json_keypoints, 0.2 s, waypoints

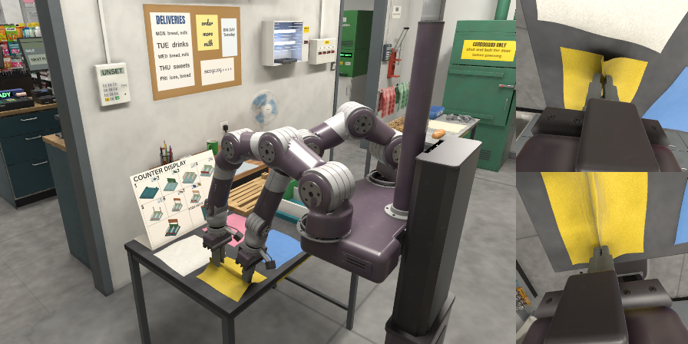R 362 145 44, 23 0 -97, 0 -100 0, 2. L 499 144 40, 1 0 -100, 1 -100 0, 9. Base. Camera -339 894 832, 61 -70 -37, -76 -65 -1
{"right": {"points": [334.4, 145.0, 160.4, 361.9, 156.4, 43.6, 361.9, 134.3, 43.6]}, "left": {"points": [498.4, 143.8, 160.4, 499.5, 129.6, 40.4, 499.4, 158.1, 40.4]}, "base": [0.0, 0.0, 0.000]}

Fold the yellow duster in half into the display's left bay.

{"right": {"points": [334.4, 146.3, 177.8, 362.5, 155.9, 61.1, 362.5, 135.9, 61.2]}, "left": {"points": [499.9, 143.9, 178.3, 499.8, 130.9, 58.3, 499.8, 157.2, 58.3]}, "base": [0.6, 0.3, -0.001]}
